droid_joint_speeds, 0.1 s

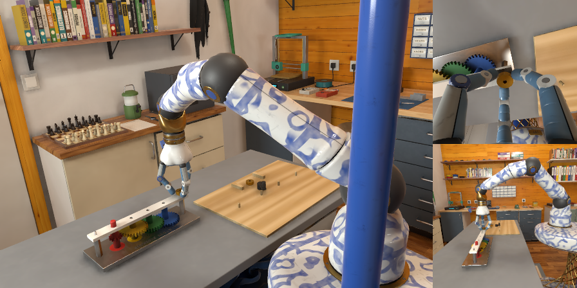R joints -48 49 -45 81 36 65 115, 552 192 92, 0 0 -100, -46 -89 0, 26, tips 0 -21 146, 18 10 146, -20 10 147. Torso joints 506. Base. Camera -392 524 573, 85 -41 -33, -46 -89 -7

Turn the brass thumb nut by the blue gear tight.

[0.17, -0.17, 0.38, 0.03, -0.40, -0.18, -1.86, 0.78, 0.000, 0.000, 0.000, 0.018, 0.004, -0.002, -0.016, 0.007, -0.002, -0.002, 0.000, 0.000, 0.00]
